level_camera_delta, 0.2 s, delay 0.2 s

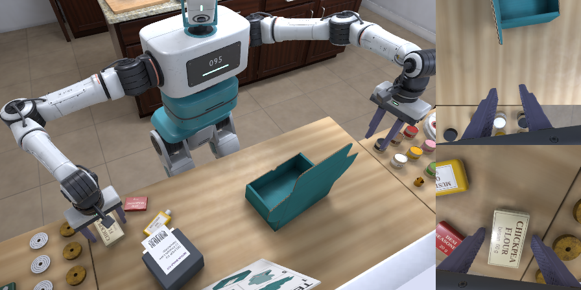R -336 810 382, -6 99 8, -78 0 -62, 84. L 466 640 579, 0 100 0, -56 0 83, 40. Base. Camera 826, -1 75 66, 100 1 0

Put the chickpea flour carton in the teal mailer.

R500500500500500500470 L500500500 B500500500
